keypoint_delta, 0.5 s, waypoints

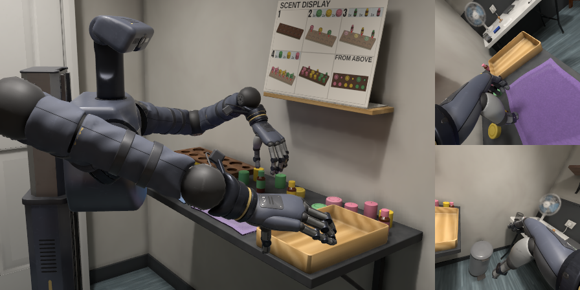R 148 371 808, 37 85 37, 93 -36 -9, 96, tips 15 -12 123, 21 106 124, 4 106 125, -13 107 122, -28 104 102. L 152 410 1400, 0 100 0, -60 0 80, 57, tips 15 -11 124, 21 -83 125, 4 -83 125, -12 -83 122, -27 -86 109. Base. Camera 1342, 0 24 97, 100 -1 0

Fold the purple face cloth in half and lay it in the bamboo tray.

R535518512537464565523464507t500500500 L500500500t500500499i500500500m500500500r500500500l500500500 B500500500
